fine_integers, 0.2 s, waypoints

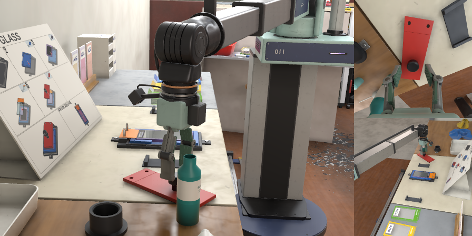R 982 -376 55, 0 0 -100, -90 43 0, 56. Camera 1732 -334 381, -95 -6 -29, -7 100 2
98223,-37593,5506,16733,-26524,19,5626

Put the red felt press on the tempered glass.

98222,-37609,4112,16732,-26502,76,5628
